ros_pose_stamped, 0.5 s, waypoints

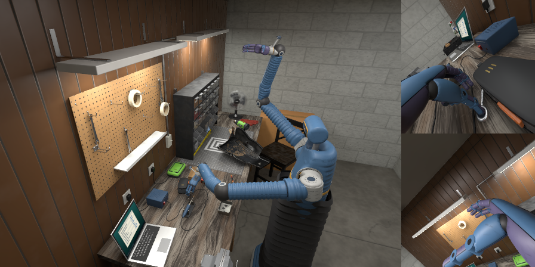R 490 -198 1114, 35 94 -5, 93 -34 11, 116, tips 15 -27 139, 23 111 142, 6 111 142, -11 112 137. L 842 113 22, 18 18 -97, -6 -98 -19, 57, tips 15 -5 143, 24 -77 142, 6 -78 142, -9 -31 71. Camera 300 1476 1331, 28 -84 -46, -95 -32 1
right_pose: {position: {x: 0.4905, y: -0.1980, z: 1.1140}, orientation: {x: -0.570, y: -0.447, z: -0.587, w: 0.361}}
right_gripper: {position: 0.1162}
right_thumb: {thumb_x: 0.0151, thumb_y: -0.0270, thumb_z: 0.1387}
right_index: {index_x: 0.0230, index_y: 0.1107, index_z: 0.1422}
right_middle: {middle_x: 0.0060, middle_y: 0.1110, middle_z: 0.1421}
right_ring: {ring_x: -0.0105, ring_y: 0.1115, ring_z: 0.1375}
left_pose: {position: {x: 0.8421, y: 0.1127, z: 0.0219}, orientation: {x: -0.991, y: 0.037, z: -0.090, w: 0.095}}
left_gripper: {position: 0.0573}
left_thumb: {thumb_x: 0.0145, thumb_y: -0.0051, thumb_z: 0.1434}
left_index: {index_x: 0.0239, index_y: -0.0773, index_z: 0.1420}
left_middle: {middle_x: 0.0064, middle_y: -0.0775, middle_z: 0.1420}
left_ring: {ring_x: -0.0088, ring_y: -0.0314, ring_z: 0.0705}

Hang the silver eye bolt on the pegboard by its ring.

right_pose: {position: {x: 0.4907, y: -0.1983, z: 1.1139}, orientation: {x: -0.570, y: -0.448, z: -0.587, w: 0.360}}
left_pose: {position: {x: 0.8118, y: 0.0493, z: 0.0214}, orientation: {x: -0.984, y: 0.125, z: -0.097, w: 0.084}}
left_gripper: {position: 0.0574}
left_thumb: {thumb_x: 0.0147, thumb_y: -0.0028, thumb_z: 0.1426}
left_middle: {middle_x: 0.0062, middle_y: -0.0775, middle_z: 0.1417}
left_ring: {ring_x: -0.0088, ring_y: -0.0320, ring_z: 0.0703}
